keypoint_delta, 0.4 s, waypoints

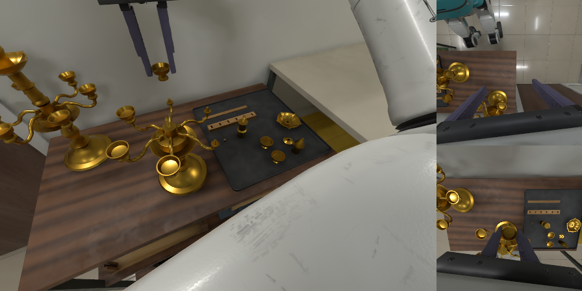R -128 195 375, 0 100 -1, 97 0 26, 40. L -422 152 109, 0 100 0, -85 0 -53, 128. Base. Head -32 52. Camera 476, 0 78 62, 100 0 0

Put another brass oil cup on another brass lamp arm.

R500520500509501503490501498 L500500500 B500500500 E500500
